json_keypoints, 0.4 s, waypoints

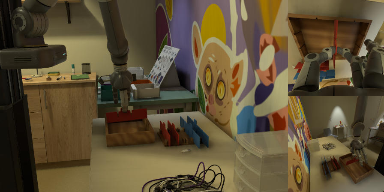R 443 5 125, 3 14 -99, -18 97 13, 0, tips 0 -12 175, 30 94 176, 0 9 177, -30 100 175. Camera 562 -1250 482, -2 97 -24, 100 2 -2
{"arm": {"points": [439.3, -11.9, 243.9, 445.2, -4.4, 123.9, 441.6, 15.0, 126.6], "thumb": [0.0, -11.5, 174.8], "index": [30.3, 94.5, 176.1], "middle": [0.0, 8.7, 177.5], "ring": [-30.3, 100.2, 174.5]}}

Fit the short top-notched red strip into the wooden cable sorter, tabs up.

{"arm": {"points": [439.0, -11.8, 235.6, 444.8, -4.2, 115.6, 441.2, 15.2, 118.3], "thumb": [0.0, 12.7, 161.1], "index": [30.3, 94.6, 176.0], "middle": [0.0, -29.4, 152.4], "ring": [-30.3, 99.8, 174.7]}}
